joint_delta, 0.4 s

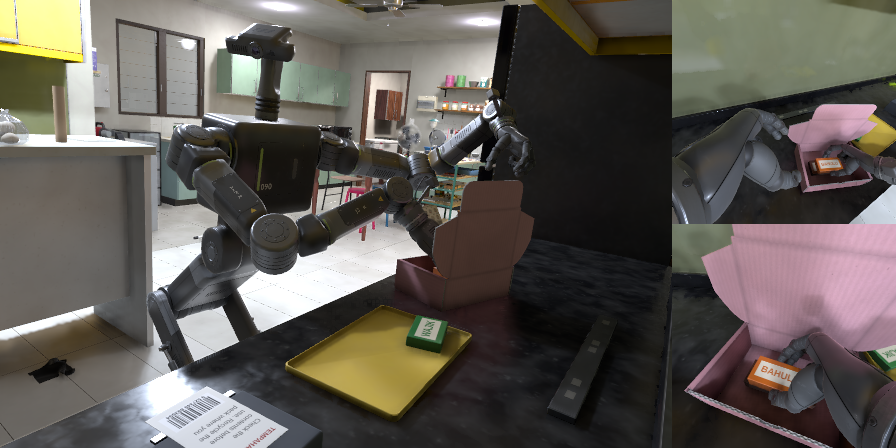R joints 66 0 -66 89 20 -80 97, 544 160 54, 13 51 -85, 97 -23 0, 42, tips 15 17 124, 24 74 126, 6 73 125, -10 42 56, -22 42 51. L joints 74 60 -23 79 97 -87 26, 537 366 282, -4 -67 -74, -100 5 0, 60, tips 15 -9 124, 24 -84 126, 6 -84 125, -10 -40 66, -21 -39 60. Torso joints 227. Base. Camera 999 -776 371, -65 73 -23, 73 68 8

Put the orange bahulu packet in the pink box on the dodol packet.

R493500496497494507502505t500497500i500502500m500503500r500500500l500500500 Lt500500500i500500500m500500500r500500500l500500500
